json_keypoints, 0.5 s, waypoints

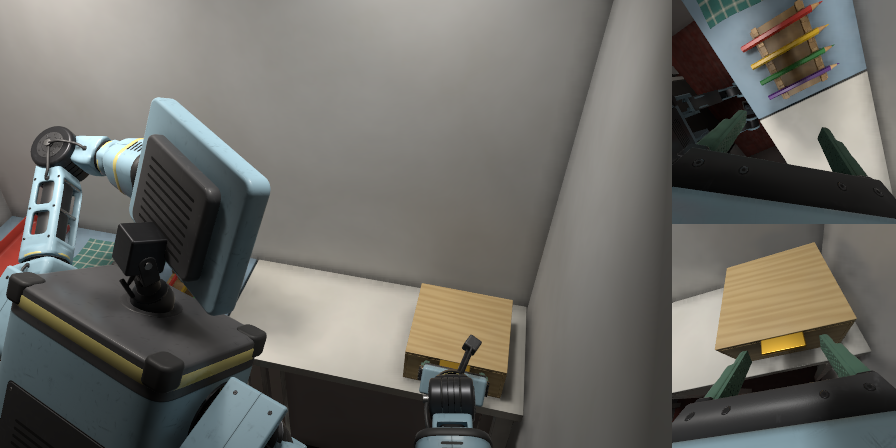R 456 -422 86, 72 23 -65, 30 -96 -1, 96. L 373 129 163, 0 0 -100, 93 -37 0, 100. Base. Camera -280 -633 1072, 64 42 -64, 54 -84 -1
{"right": {"points": [369.4, -449.5, 164.0, 439.0, -366.3, 86.7, 473.3, -476.8, 85.2]}, "left": {"points": [372.8, 128.5, 283.0, 428.4, 106.5, 162.9, 316.8, 150.7, 163.1]}, "base": [0.0, 0.0, 0.000]}

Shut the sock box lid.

{"right": {"points": [365.7, -430.5, 239.1, 418.8, -345.2, 146.8, 458.4, -468.8, 146.6]}, "left": {"points": [372.6, 128.5, 283.1, 428.4, 106.5, 163.0, 316.8, 150.7, 163.2]}, "base": [-0.1, -0.1, 0.000]}
